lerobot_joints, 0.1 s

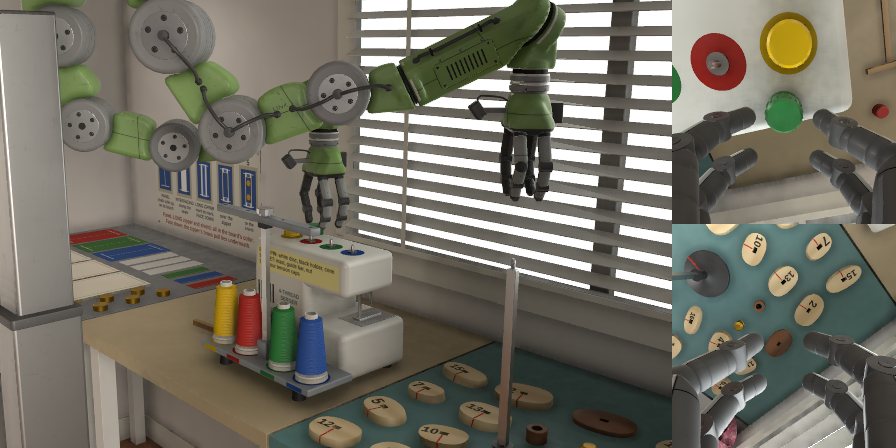R joints 45 34 64 19 111 158 17, 465 -587 391, 0 0 -100, 66 75 0, 30, tips 19 -23 147, 18 23 146, -18 23 146, -18 -23 146. L joints -38 13 51 52 113 156 47, 473 -112 264, 0 0 -100, 26 97 0, 43, tips 18 29 146, 18 -30 147, -18 -29 147, -18 30 146. Torso joints 835. Base. Camera -578 -1281 606, 66 72 -22, 73 -68 1
{"right_j1.pos": 45.4, "right_j2.pos": 33.5, "right_j3.pos": 64.2, "right_j4.pos": 19.1, "right_j5.pos": 110.9, "right_j6.pos": 158.3, "right_j7.pos": 16.7, "right_grip.pos": 23, "right_thumb_x.pos": 18.6, "right_thumb_y.pos": -22.8, "right_thumb_z.pos": 146.5, "right_index_x.pos": 18.4, "right_index_y.pos": 22.8, "right_index_z.pos": 146.5, "right_middle_x.pos": -18.4, "right_middle_y.pos": 22.6, "right_middle_z.pos": 146.4, "right_ring_x.pos": -18.4, "right_ring_y.pos": -22.7, "right_ring_z.pos": 146.5, "left_j1.pos": -38.2, "left_j2.pos": 13.4, "left_j3.pos": 50.6, "left_j4.pos": 51.9, "left_j5.pos": 113.5, "left_j6.pos": 155.7, "left_j7.pos": 46.6, "left_grip.pos": 34, "left_thumb_x.pos": 18.4, "left_thumb_y.pos": 29.2, "left_thumb_z.pos": 146.4, "left_index_x.pos": 18.4, "left_index_y.pos": -29.7, "left_index_z.pos": 146.6, "left_middle_x.pos": -18.4, "left_middle_y.pos": -29.5, "left_middle_z.pos": 146.9, "left_ring_x.pos": -18.4, "left_ring_y.pos": 29.6, "left_ring_z.pos": 146.5, "t1.pos": 835.5, "forward.pos": 0.0, "left.pos": 0.0, "turn_left.pos": 0.0}

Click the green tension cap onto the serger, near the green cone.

{"right_j1.pos": 45.4, "right_j2.pos": 33.5, "right_j3.pos": 64.2, "right_j4.pos": 19.1, "right_j5.pos": 110.9, "right_j6.pos": 158.3, "right_j7.pos": 16.7, "right_grip.pos": 24, "right_thumb_x.pos": 18.6, "right_thumb_y.pos": -22.8, "right_thumb_z.pos": 146.6, "right_index_x.pos": 18.4, "right_index_y.pos": 23.2, "right_index_z.pos": 146.2, "right_middle_x.pos": -18.4, "right_middle_y.pos": 22.5, "right_middle_z.pos": 146.4, "right_ring_x.pos": -18.4, "right_ring_y.pos": -23.0, "right_ring_z.pos": 146.1, "left_j1.pos": -38.2, "left_j2.pos": 12.9, "left_j3.pos": 50.4, "left_j4.pos": 52.0, "left_j5.pos": 115.4, "left_j6.pos": 153.4, "left_j7.pos": 48.7, "left_grip.pos": 34, "left_thumb_x.pos": 18.4, "left_thumb_y.pos": 29.3, "left_thumb_z.pos": 146.4, "left_index_x.pos": 18.4, "left_index_y.pos": -29.8, "left_index_z.pos": 146.6, "left_middle_x.pos": -18.4, "left_middle_y.pos": -29.6, "left_middle_z.pos": 146.9, "left_ring_x.pos": -18.4, "left_ring_y.pos": 29.7, "left_ring_z.pos": 146.4, "t1.pos": 835.6, "forward.pos": 0.2, "left.pos": 0.0, "turn_left.pos": 0.0}
